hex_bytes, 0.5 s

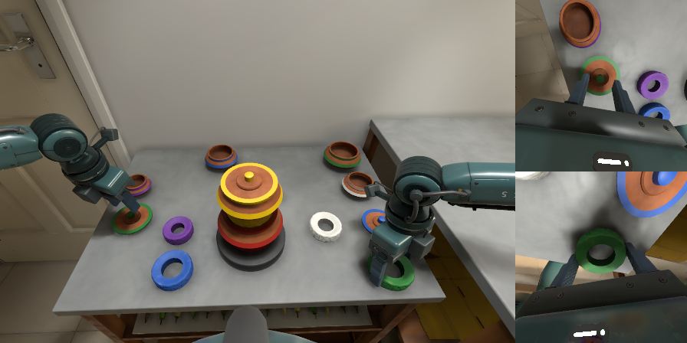R 265 472 245, 10 98 -15, 85 0 53, 83. L -298 429 372, 7 98 20, 94 0 -35, 42. Base. Camera 492, 0 67 74, 100 0 0

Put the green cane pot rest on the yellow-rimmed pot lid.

8BC6C74C280080080054D8008008008008008009D6800800800
